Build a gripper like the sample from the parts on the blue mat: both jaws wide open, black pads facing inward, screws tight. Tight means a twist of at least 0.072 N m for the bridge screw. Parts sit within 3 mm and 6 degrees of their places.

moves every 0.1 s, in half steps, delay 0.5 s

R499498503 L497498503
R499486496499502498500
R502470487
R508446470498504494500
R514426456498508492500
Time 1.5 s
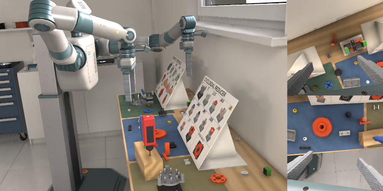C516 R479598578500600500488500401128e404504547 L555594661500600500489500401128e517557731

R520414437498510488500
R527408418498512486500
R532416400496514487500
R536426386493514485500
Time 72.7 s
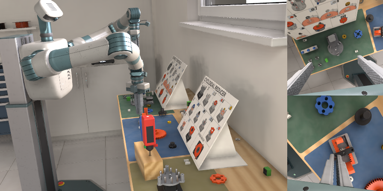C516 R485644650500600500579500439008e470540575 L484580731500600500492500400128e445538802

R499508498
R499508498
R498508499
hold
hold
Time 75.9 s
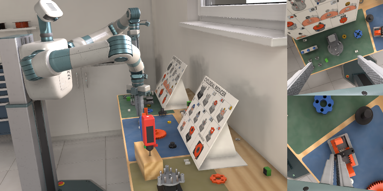C516 R485647650500600500579500439008e470543575 L484580731500600500491500400128e445538802

hold
R498500501
R498502501
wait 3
R498502501502500499516
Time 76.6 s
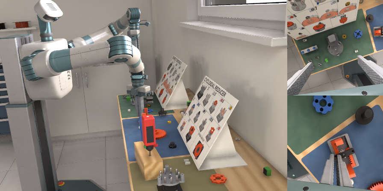C516 R486648650500600500579500439008e470543575 L484580731500600500491500400128e445538802

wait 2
R498498499500500500500
R495492497
R495482497e498488501
R482472497e495478497
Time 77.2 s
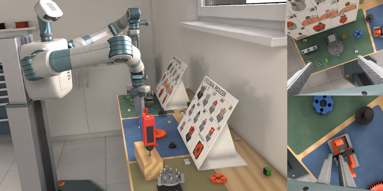C516 R486648650500600500579500439024e470544575 L484580731500600500491500400128e445538802

R465464495e492470494
R451468483500506500500
R452480462500514500500
R468494432500524500500
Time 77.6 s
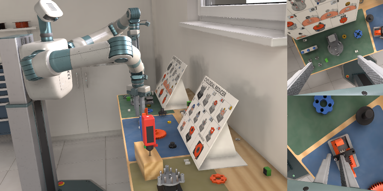C516 R485648650500600500579500439024e470544575 L484580731500600500492500400128e445538802

R491500403501530502500
R511500378501536502500e457498394
R522498360501540502500e446496384
R528496351500540500500
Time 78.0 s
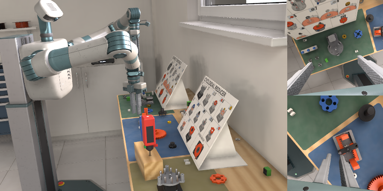C516 R480643649501600500578500438024e469539573 L484580731500600499491499400128e445538802

R530496346498538501500
R535498346498534501500
R537498348498528501500e429510404
R540500349500522500500e430508416
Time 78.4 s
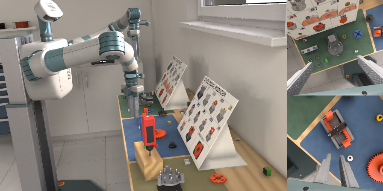C516 R479643631500600500565500424024e464538559 L484580731500600499491499400128e445538802

R543502352499516498500e435516427
R540502366498510499500e444538435
R535502384e457540450
R525508414
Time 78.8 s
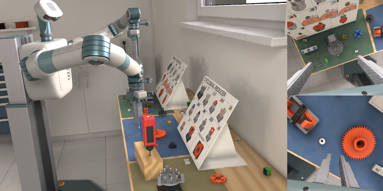C516 R485642604500600501546501411024e451538538 L484580731500600499491499400128e445538802

R517516445
R507518473
hold
R499502498
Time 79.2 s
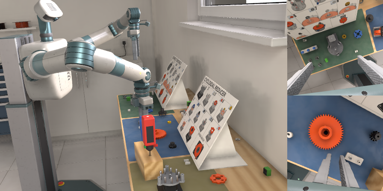C516 R492643579500600501538501407024e439541523 L484580731500600500492500400128e445538802

hold
hold
hold
hold
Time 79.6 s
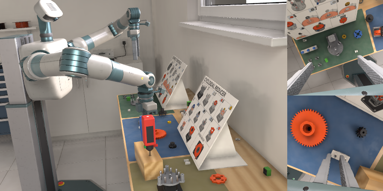C516 R495645569500600500538500407024e435546519 L484580731500600500492500400128e445538802

R499498502
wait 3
R498508501502502499500
R498518501
R498524501
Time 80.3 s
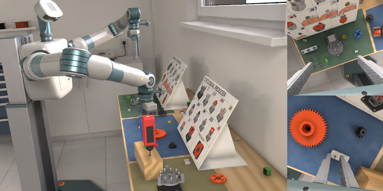C516 R495646569500600500538500407024e435546519 L484580731500600500491500400128e445538802

R498522501
R498514501
hold
hold
hold
